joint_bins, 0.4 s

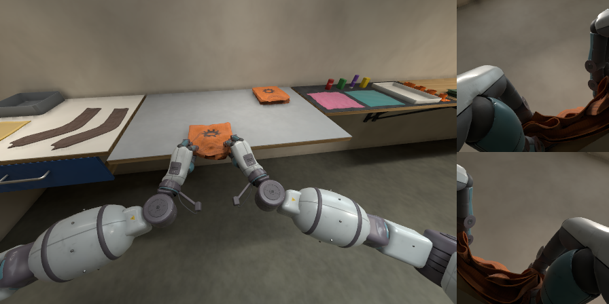R joints 65 49 -57 125 -54 -46 96, 736 -80 824, 88 27 -40, 38 12 92, 4, tips 21 43 155, 30 69 155, 6 66 156. L joints 79 50 -75 125 -54 -56 101, 734 59 821, 88 -26 -41, -39 12 -91, 2, tips 21 -45 154, 28 -68 156, 5 -67 155. Torso joints 272. Base. Head -8 42. Camera 263 -12 1227, 74 -11 -67, -14 -99 0

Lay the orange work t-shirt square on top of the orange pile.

129 128 128 129 131 128 126 0 131 150 119 127 114 123 129 123 124 129 128 128 129 131 128 127 0 128 128 128 128 128 128 128 128 128 128 128 128 128 128 128
